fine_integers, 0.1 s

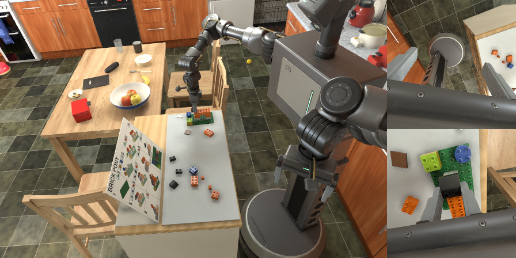R 375 -507 101, 0 0 -100, -26 -97 0, 30. L 351 339 462, 0 0 -100, 64 -77 0, 110. Base. Camera 701 633 1078, -19 -70 -69, -94 33 -8
37526,-50713,10091,31144,-4069,37,3048,35080,33919,46221,29552,10639,-56,11000,0,0,0

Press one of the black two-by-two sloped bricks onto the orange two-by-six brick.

37547,-50715,9810,31145,-4063,34,55,35071,33924,46223,29549,10639,-57,11000,2,0,2
